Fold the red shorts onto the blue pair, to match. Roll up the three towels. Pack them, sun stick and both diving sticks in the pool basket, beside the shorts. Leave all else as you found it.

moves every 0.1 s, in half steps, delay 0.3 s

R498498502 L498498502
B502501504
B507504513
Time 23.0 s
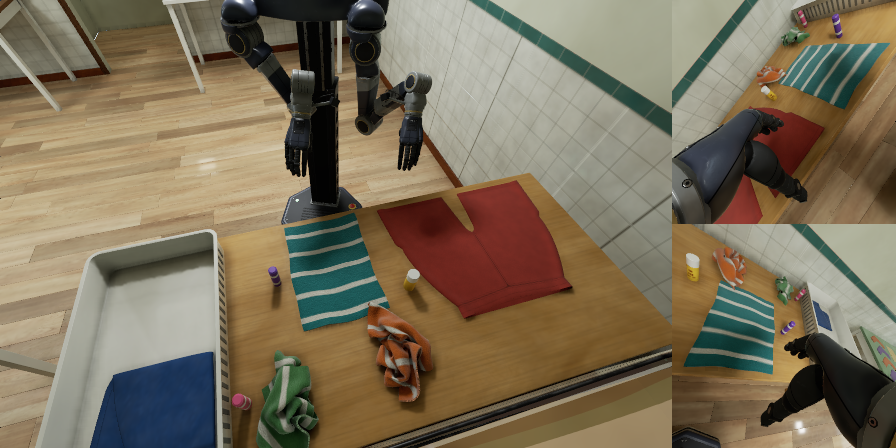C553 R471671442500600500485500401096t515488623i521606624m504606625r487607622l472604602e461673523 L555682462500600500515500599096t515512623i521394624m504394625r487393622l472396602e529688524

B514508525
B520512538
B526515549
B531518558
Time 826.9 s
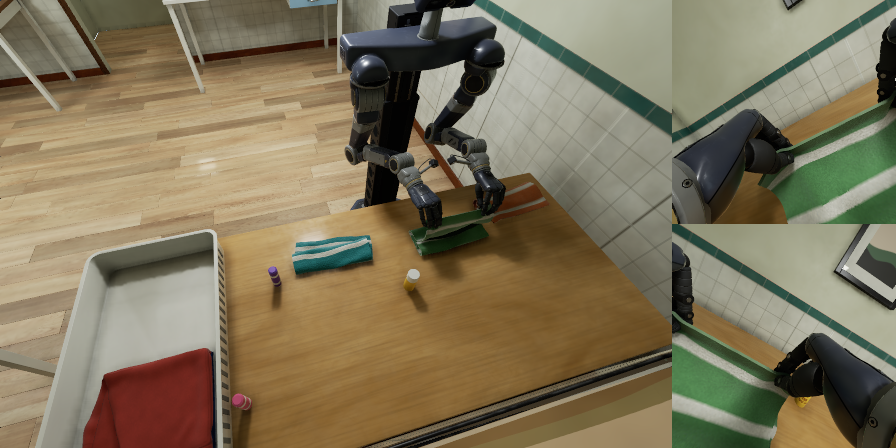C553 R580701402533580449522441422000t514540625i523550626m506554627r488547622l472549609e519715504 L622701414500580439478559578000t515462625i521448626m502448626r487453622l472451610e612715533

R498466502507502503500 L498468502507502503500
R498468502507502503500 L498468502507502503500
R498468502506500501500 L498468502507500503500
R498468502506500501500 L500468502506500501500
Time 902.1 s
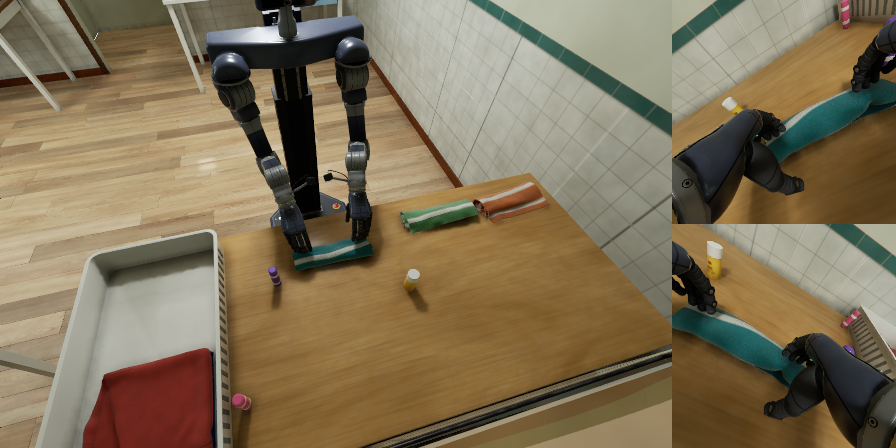C553 R470719396519598498526493404079t515500625i521593626m504593625r488594622l473591608e430712482 L510719407485598488474508596079t515500625i521406625m504407626r487406622l473408608e522712503

R509492467507500503500 L509492467509500502500
R504496481 L504496481
R501498496
R498498502500500500500
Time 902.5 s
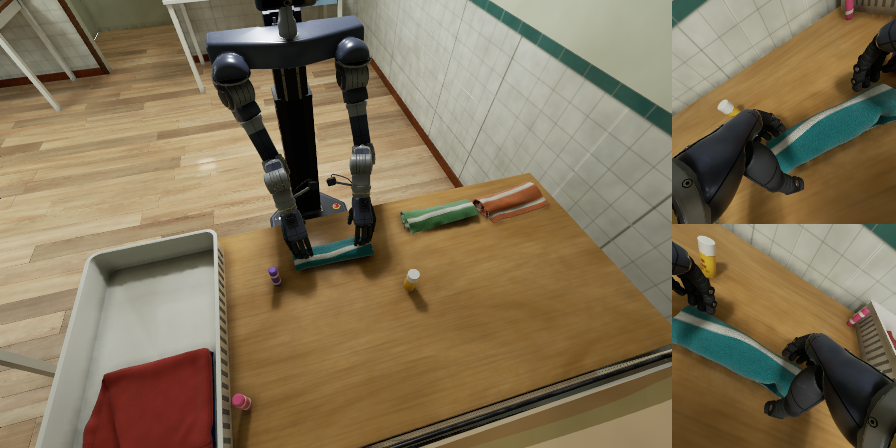C553 R471716389516598507526502404077t515501624i521593626m504593625r488594622l473591608e437706472 L512716400483598498474498597078t515500625i521406625m504407626r487406622l473408608e525706491

hold
hold
hold
R500500502
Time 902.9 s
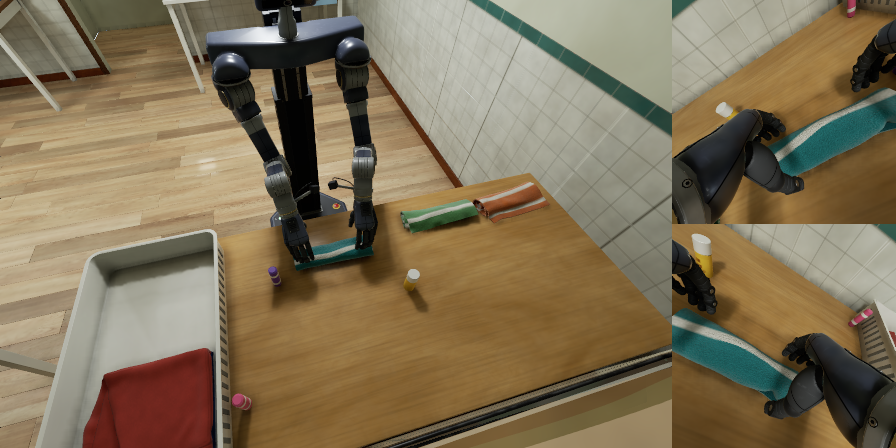C553 R472716388516598508526504404077t515501624i521593626m504593625r488594622l473591608e438706471 L512716399482598499474496597078t515500625i521406625m504407626r487406622l473408608e525706490

L498500502
R501500504 L498502502
hold
R500500502
hold
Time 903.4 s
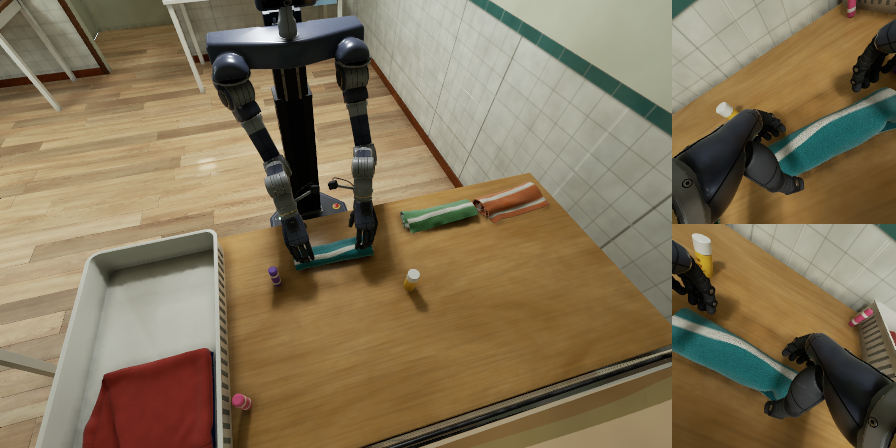C553 R472716388516598508526504404077t515501624i521593626m504593625r488594622l473591608e438706472 L512716399482598499474497597078t515500625i521406625m504407626r487406622l473408608e525706490

hold
R500502498t500492500i500507500m500507500r500507500l499509496 L502502498t500507500i500494501m500492500r500493500l499493497
R499504496 L501504494
R499506494498502500500m500506500r500506500l499506497 L500506492i500495500l499493497
R499506494l499504498 L501506494
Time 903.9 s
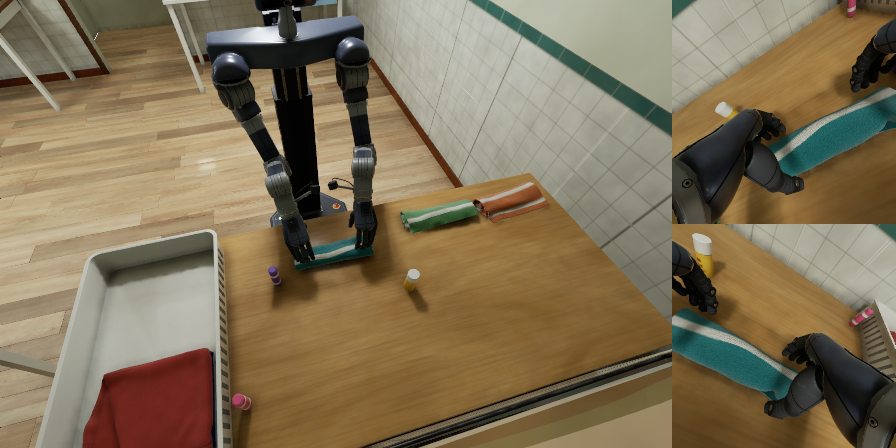C553 R472717387516598508526504404081t515499624i521596626m504595626r488595622l473593608e438706472 L512717398482598499474497597082t515501625i521404626m504405626r487404622l473406607e525706490

R501506494 L503504493
R499506494500502498500 L503504493
R499506494 L503506493498502498500
R499506494 L501506494
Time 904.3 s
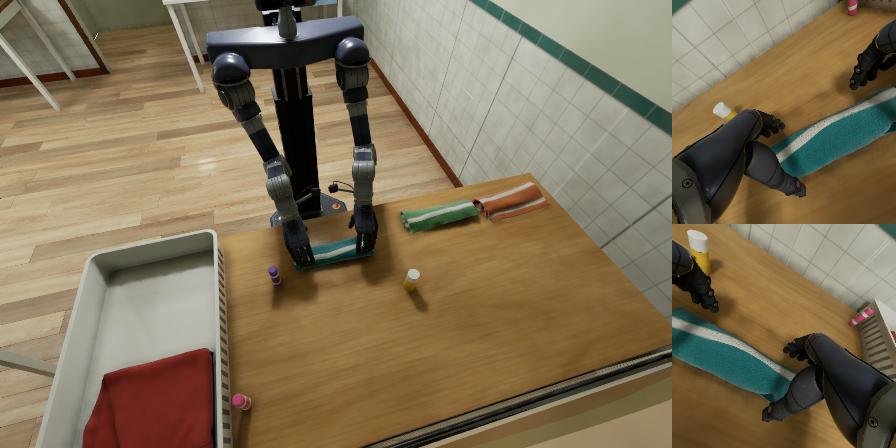C553 R472718386516598508525503403093t515493624i521600626m504601626r487601622l473597606e438706471 L513718396482598499474496597092t515507625i521399626m504399626r487399622l472399604e525706490

R499502496498500500500
hold
hold
hold
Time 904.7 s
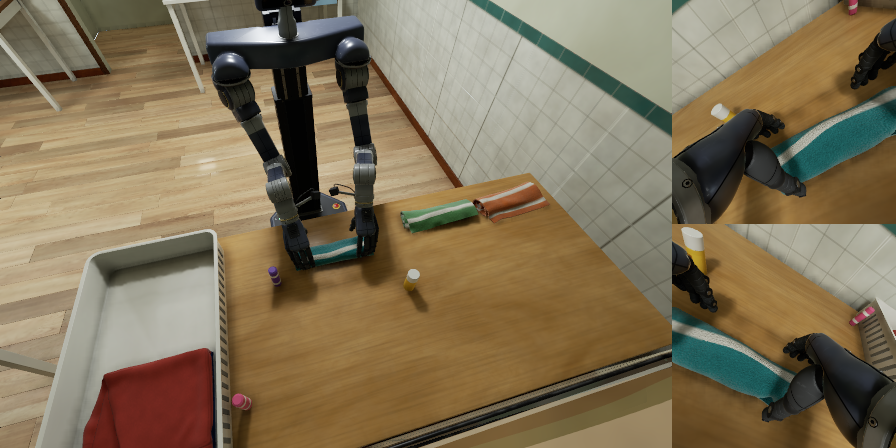C553 R472720384516598507525503403093t515493624i521600626m504601626r487601622l473598606e438706471 L513720395483598498475497597092t515507625i521399626m504399626r487399622l472399604e525706490

hold
R498498502
hold
R498498502
R498498502
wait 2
R500516502 L500516502
R500532502 L500532502
R498532502 L500532502
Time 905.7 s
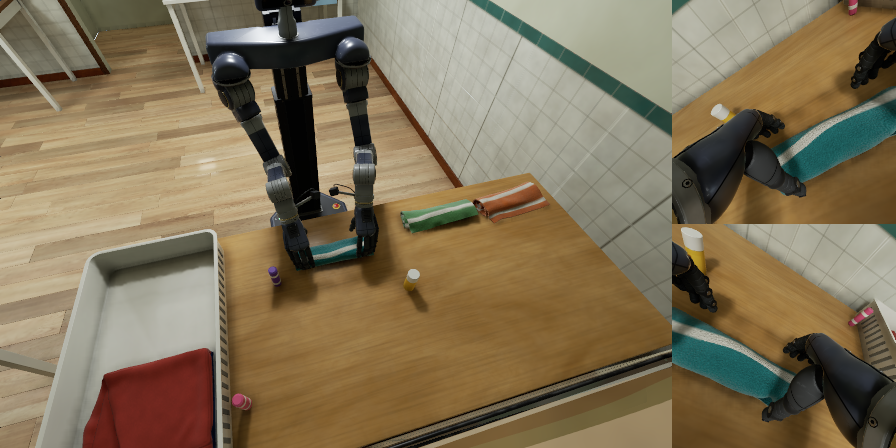C553 R472719384516598507525502403093t515493624i521600626m504601626r487601622l473598606e438706471 L513719395483598498475497597092t515507625i521399626m504399626r487399622l472399604e525706490

R498524502 L498524502
R500520502 L498520502
R500518502 L498518502
R498514502 L500516502
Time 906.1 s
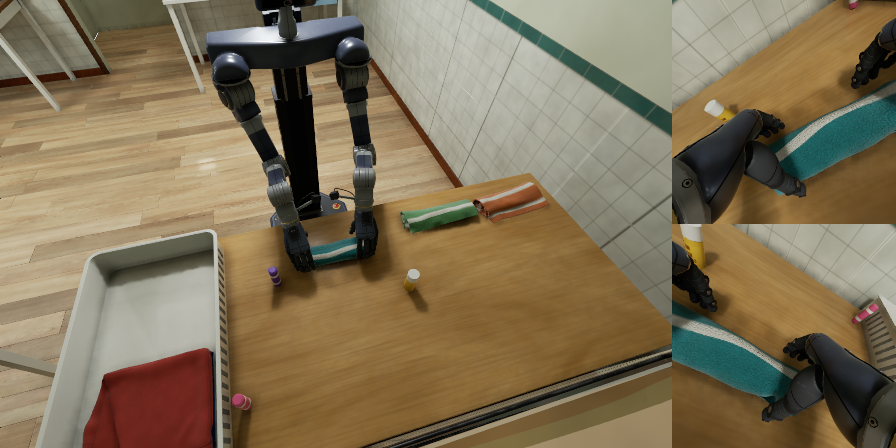C553 R472725384516598507525503403093t515493624i521600626m504601626r487601622l473598606e436708473 L513725395483598498475497597092t515507625i521399626m504399626r487399622l472399604e524707492

R498512500 L500512500
R500510500 L498508500
R498506502 L498504502
R498502502 L498502502
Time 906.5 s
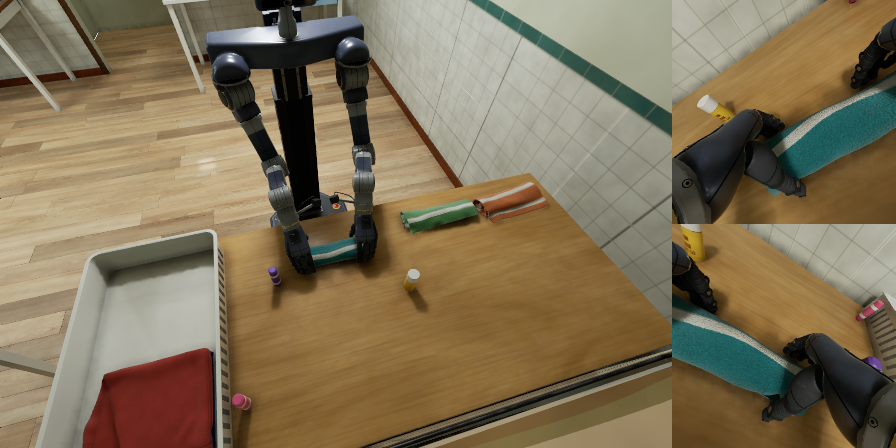C553 R472729384516598507525503403093t515493624i521600626m504601626r487601622l473598606e435708475 L513730395483598498475497597092t515507625i521399626m504399626r487399622l472399604e524708494

hold
hold
Rt500506500i500496500m500496500r500495500l500495502 L500498502500500502500t500496500i500504500m500504500r500504500l500504502
hold
